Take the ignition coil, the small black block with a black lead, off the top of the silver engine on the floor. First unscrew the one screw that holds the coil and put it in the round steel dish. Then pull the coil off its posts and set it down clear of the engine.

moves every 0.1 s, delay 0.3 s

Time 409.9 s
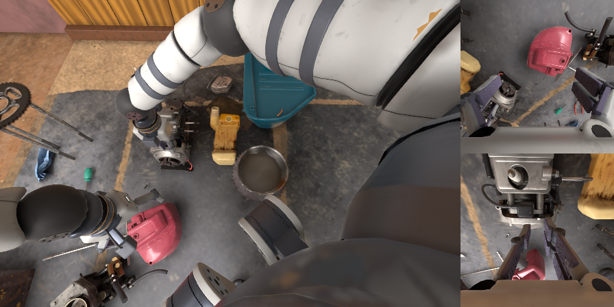C568 R446638313499600500600501494024e501541317 L442618255500600500426500432120e414502236

hold
hold
hold
hold
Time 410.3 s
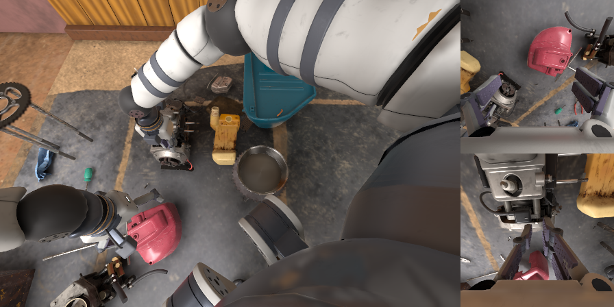C568 R447639314499600500599501489019e502542318 L442618255500600500426500432120e414502236

R500501501
R500504501
R500506500
R500506499
R500506500
R500505500
R500505500
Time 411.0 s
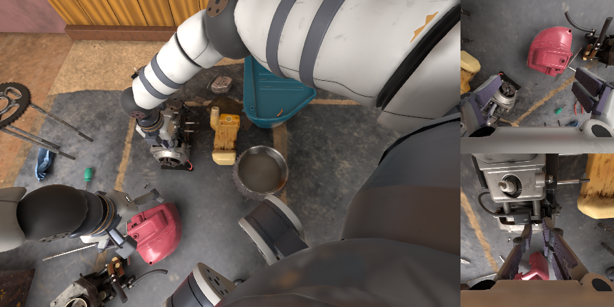C568 R447641314499600500599501489019e502543317 L442618255500600500426500432120e414502236

hold
R500502500
hold
hold
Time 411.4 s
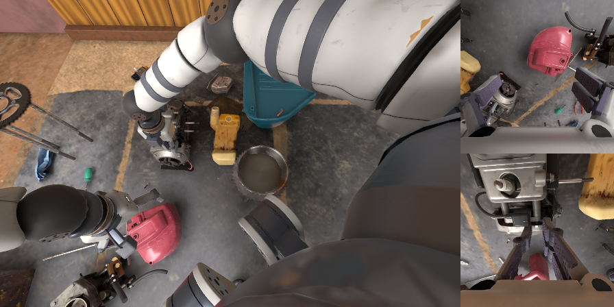C568 R447643315499600500599501489019e501544316 L442618255500600500426500432120e414502236

hold
R501500501500500500492
R502500501
hold
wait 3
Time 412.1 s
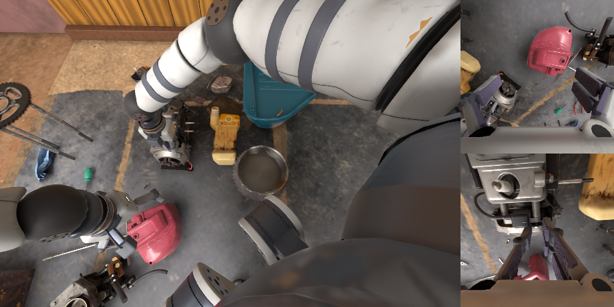C568 R448643315499600500599501489019e502544316 L442618255500600500426500432120e414502236

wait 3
R500500500500500500503
R500500500500500500503
R500500500500500500503
R500500500500500500503
R500500500500500500503
R500500500500500500495
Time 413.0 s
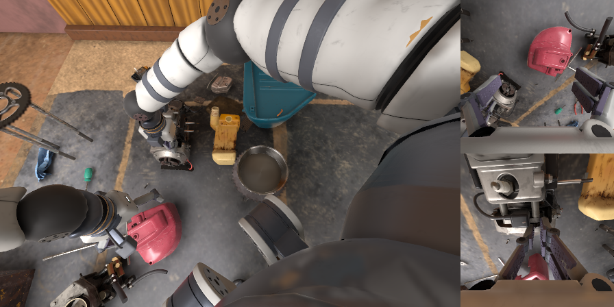C568 R448643315499600500599501489011e502544316 L442618255500600500426500432120e414502236

hold
hold
hold
hold
R500501500500500500497
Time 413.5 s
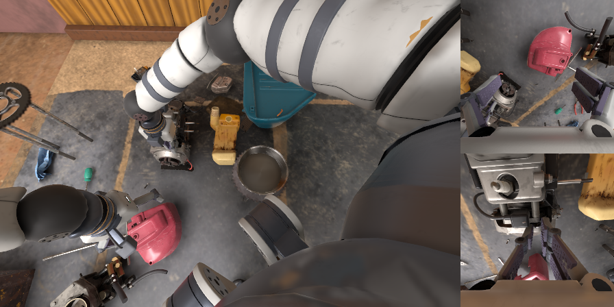C568 R448643315499600500599501489013e502544316 L442618255500600500426500432120e414502236

hold
hold
hold
R500500500
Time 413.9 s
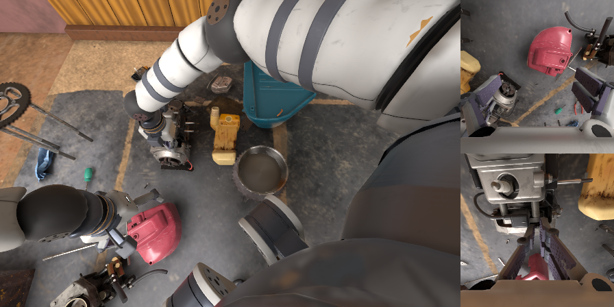C568 R448643315499600500599501489008e502544316 L442618255500600500426500432120e414502236

hold
hold
R500500499
R500500498
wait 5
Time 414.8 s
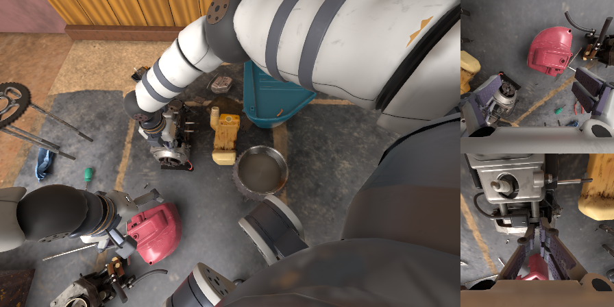C568 R448643315500600501599501489008e502544316 L442618255500600500426500432120e414502236

hold
R499500497
hold
hold
hold
R500500497
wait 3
R499500497
hold
hold
R500500498
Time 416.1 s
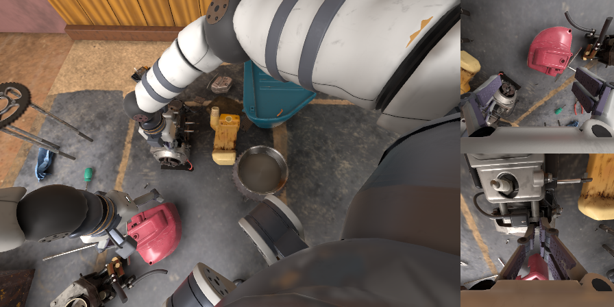C568 R448643314500600501599501489008e502544316 L442618255500600500426500432120e414502236

hold
hold
hold
R500500498
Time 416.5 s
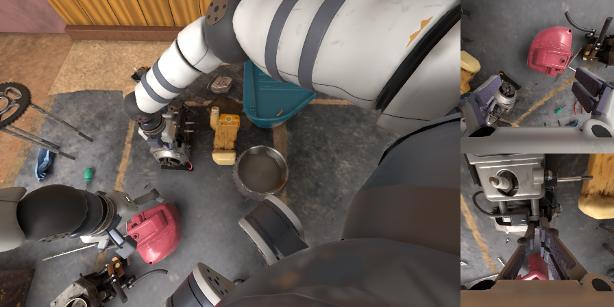C568 R448643314499600500599501489008e501544316 L442618255500600500426500432120e414502236

R500500496
hold
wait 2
R500500498
R500500497
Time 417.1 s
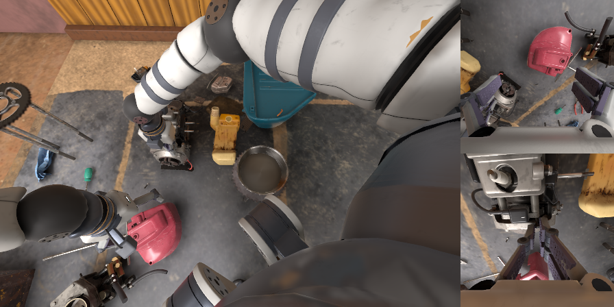C568 R448643313499600500599501489008e501544316 L442618255500600500426500432120e414502236

R500500497
hold
hold
hold
R500500499
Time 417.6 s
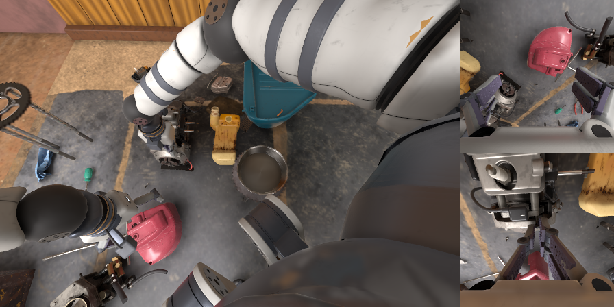C568 R448643312499600500599501489008e501544316 L442618255500600500426500432120e414502236

R500500497
R500500496
R500500496
hold
hold
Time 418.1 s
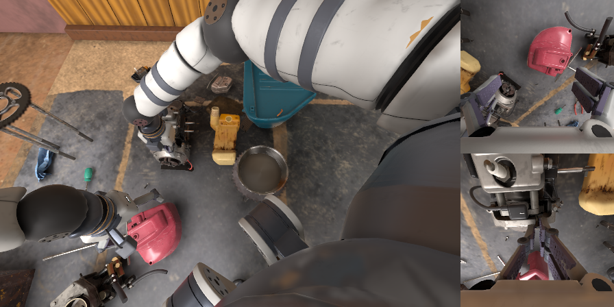C568 R448643311499600500599501489008e501544316 L442618255500600500426500432120e414502236

hold
R501490497500501500500e503494505
R505479493500502499500e505484510
R513467491500504498500e510473517
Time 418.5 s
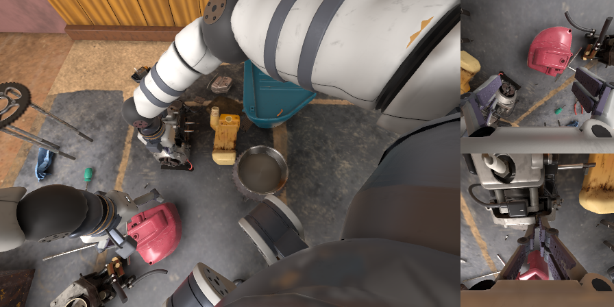C568 R448643310499600500599501489008e501544316 L442618255500600500426500432120e414502236

R523462491499506497500
R529458491499507496500
R533459490498508495500
R536465489498510494500
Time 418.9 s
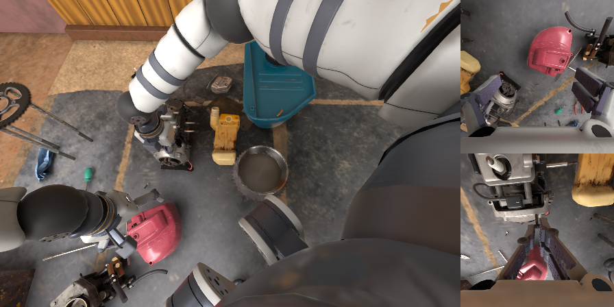C568 R452631307501600500599499484008e505534322 L442618255500600500426500432120e414502236

R539473488498513493500
R542482486497515492500e518486510
R545487486497517491500e521491511
R546490485497518491500e521494510
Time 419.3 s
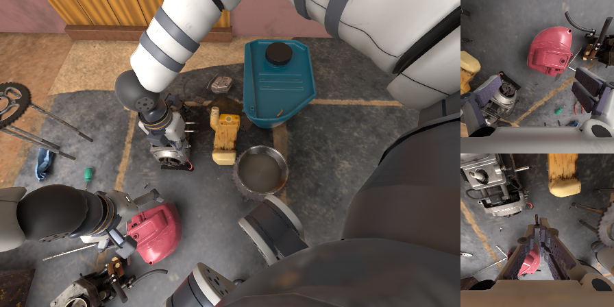C568 R466617303506600498595494471008e512521328 L442618255500600500426500432120e414502236

R547491485498518490500e522494510
R547493485497517491500e521495508
R547495485497516491500e522496508
R550498484498513493500e524497508
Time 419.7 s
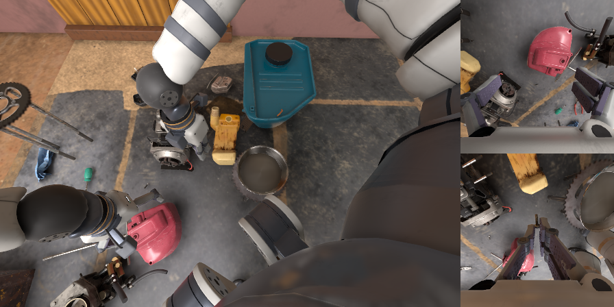C568 R484612296515598492585483450008e521517332 L442618255500600500426500432120e414502236

R552500483499510494500e524500507
R553503483499508495500e528504508
R550506484498508495500
R539514487498506496500
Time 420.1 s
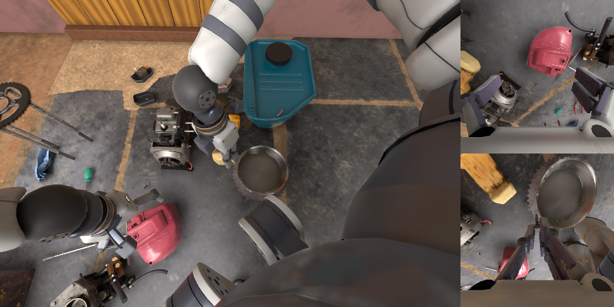C568 R503611290522597486572475436008e531516335 L442618255500600500426500432120e414502236

R526521491
R514524495500501498500
R507523498
R502514500
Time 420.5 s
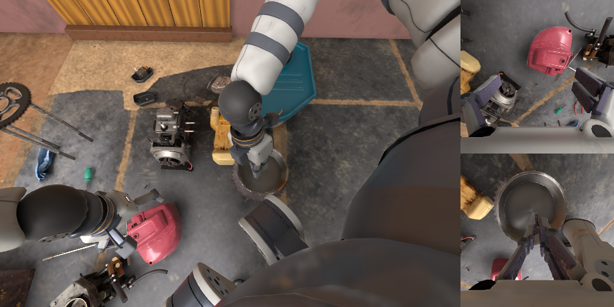C569 R522618283525595483566470431008e540521336 L444618254500600500427500432120e416502234

hold
R500500500
hold
hold
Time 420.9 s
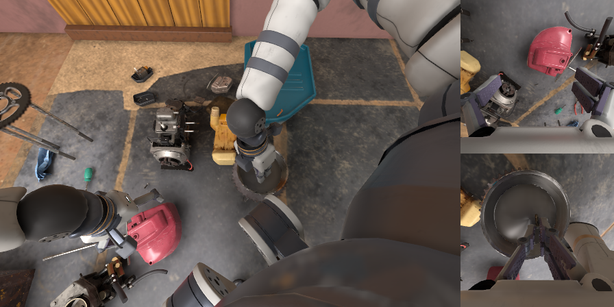C568 R521622284526595483565470430008e537525337 L442618255500600500426500432120e414502236

R500501500
R500503500
R500505500
R500505500
R500505500
R500505500
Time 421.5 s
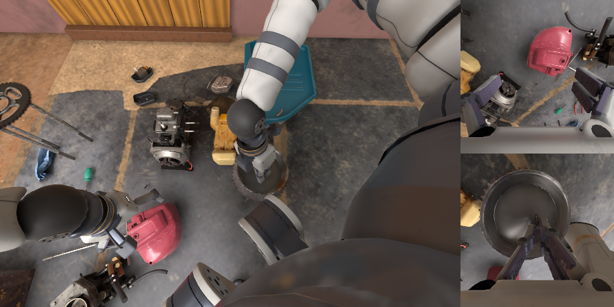C568 R521624284526595483565470430008e536526336 L442618255500600500426500432120e414502236

R500506500
R500506500
R500505500
R500505500
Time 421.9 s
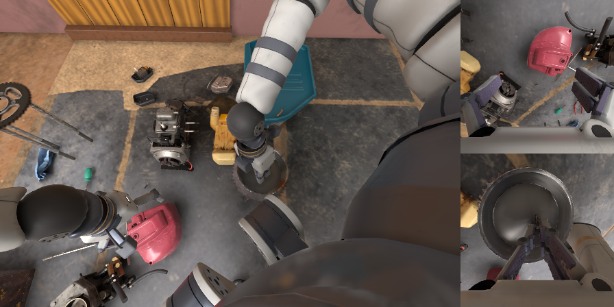C568 R521625284526595483565470430008e536527336 L442618255500600500426500432120e414502236

R500505500
R500500500
hold
hold
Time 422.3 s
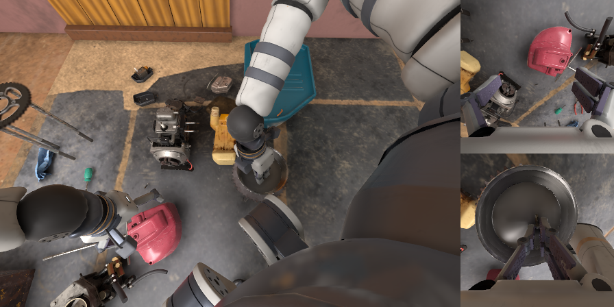C568 R521627284525595483565470430008e535528336 L442618255500600500426500432120e414502236

hold
hold
hold
R500500500500500500510
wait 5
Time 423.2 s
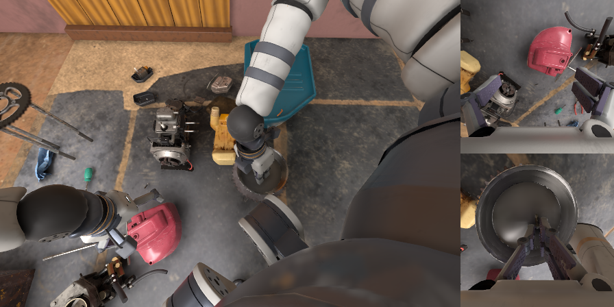C568 R521627284525595483565470430017e535528336 L442618255500600500426500432120e414502236

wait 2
R500489500500500500510
R499477501
R493467503501502501500
R484466507501504501500
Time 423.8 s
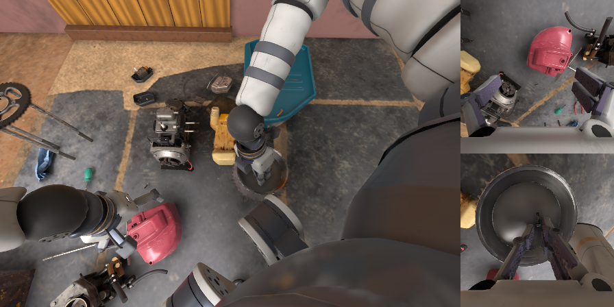C568 R521627284525595483565470430017e536527336 L442618255500600500426500432120e414502236

R468475514502508501500e500480500
R455488520503512502500
R448496523505514503500
R447498523505514503500
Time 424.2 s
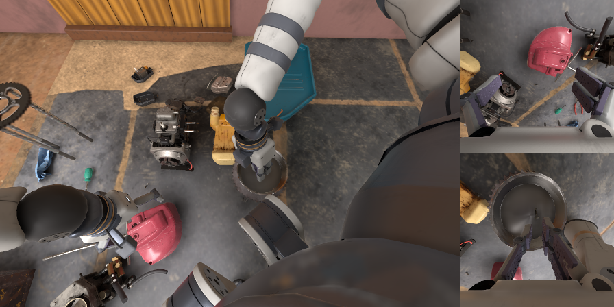C568 R517614286523596483563472428028e537517337 L442618255500600500426500432120e414502236

R447501523505514504500e480502495
R447504524505515504500
R447507524506515504500
R447509524506516505500
